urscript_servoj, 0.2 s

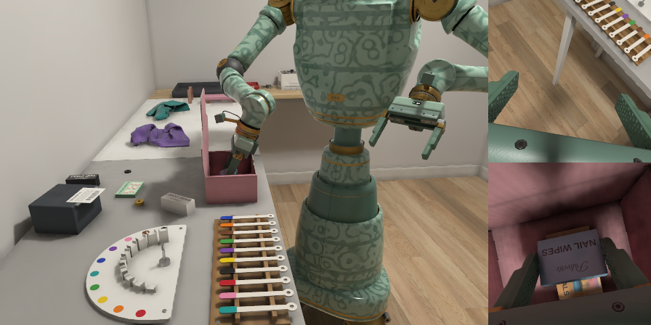R joints 52 21 -73 80 63 -112 -33, 506 -174 48, 25 -34 -90, -80 -60 0, 69. L joints 7 57 -27 130 36 -66 -116, 452 268 185, 75 -15 -64, -18 -98 2, 110. Torso joints 390. Base. Camera 1296 428 468, -76 -53 -37, -56 83 -2
servoj([0.8993, 0.3593, -1.2741, 1.4013, 1.1071, -1.9531, -0.5797]) # right
rq_move(96) # right
servoj([0.1304, 0.9976, -0.4747, 2.2768, 0.6223, -1.1519, -2.0194]) # left
rq_move(0) # left
set_torso([0.390])
set_base([0.000, 0.000, 0.0000])

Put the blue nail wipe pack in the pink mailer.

servoj([0.8873, 0.3502, -1.2844, 1.3782, 1.0785, -1.9142, -0.5899]) # right
rq_move(100) # right
servoj([0.1323, 0.9959, -0.4758, 2.2752, 0.6230, -1.1524, -2.0205]) # left
set_base([0.000, 0.000, 0.0004])
